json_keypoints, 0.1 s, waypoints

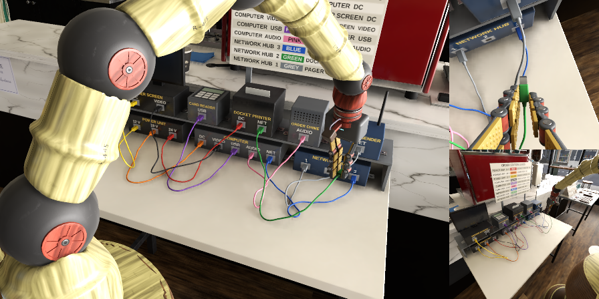R 748 -61 131, 19 1 -98, 7 -100 0, 14. Base. Camera -83 -434 682, 62 60 -51, 71 -70 3
{"arm": {"points": [725.1, -62.6, 248.4, 746.5, -44.1, 130.5, 749.1, -78.1, 130.6]}, "base": [0.0, 0.0, 0.000]}

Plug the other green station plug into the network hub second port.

{"arm": {"points": [742.4, -34.1, 240.9, 762.1, -19.2, 123.0, 766.9, -38.6, 123.1]}, "base": [-0.8, -0.1, 0.000]}
